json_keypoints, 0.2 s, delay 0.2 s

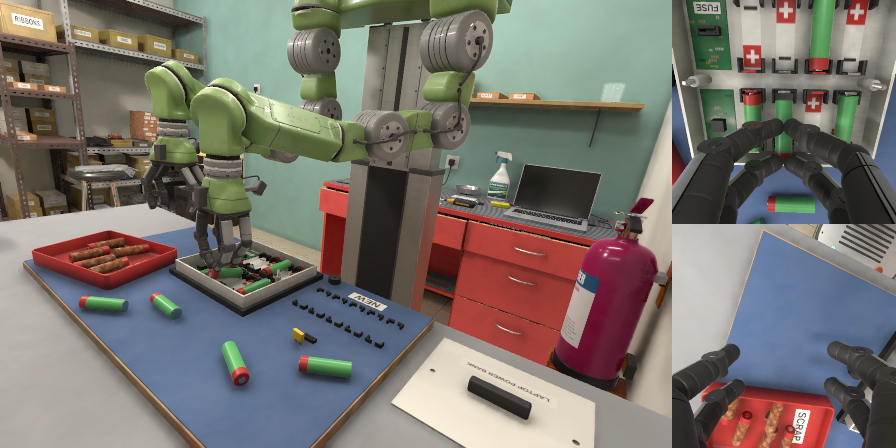R 476 -240 106, 0 0 -100, -41 91 0, 77, tips 18 -46 146, 18 46 147, -18 46 147, -18 -46 147. L 533 11 65, 0 0 -100, 1 100 0, 0, tips 19 7 147, 18 -8 146, -18 -8 147, -18 8 146. Base. Camera 878 488 314, -78 -55 -28, -59 80 9
{"right": {"points": [475.1, -240.1, 225.7, 495.4, -283.8, 105.7, 455.7, -195.8, 105.8], "thumb": [18.3, -46.2, 146.5], "index": [18.4, 46.3, 146.6], "middle": [-18.4, 45.7, 146.6], "ring": [-18.4, -45.8, 146.6]}, "left": {"points": [532.5, 10.9, 184.7, 533.0, 20.5, 64.7, 532.8, 0.6, 64.7], "thumb": [18.7, 6.6, 146.5], "index": [18.4, -8.0, 146.5], "middle": [-18.4, -8.3, 146.5], "ring": [-18.4, 7.9, 146.4]}, "base": [0.0, 0.0, 0.000]}

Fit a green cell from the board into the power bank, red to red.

{"right": {"points": [475.2, -240.0, 225.7, 495.4, -283.7, 105.7, 455.7, -195.9, 105.8], "thumb": [18.3, -46.5, 146.4], "index": [18.4, 46.2, 146.7], "middle": [-18.4, 46.1, 146.6], "ring": [-18.4, -45.7, 146.6]}, "left": {"points": [526.5, 10.9, 174.1, 526.7, 21.0, 54.1, 526.5, 1.0, 54.1], "thumb": [18.7, 2.7, 145.4], "index": [18.4, -3.5, 144.5], "middle": [-18.4, -2.9, 144.4], "ring": [-18.4, 3.6, 144.3]}, "base": [0.0, 0.1, 0.000]}
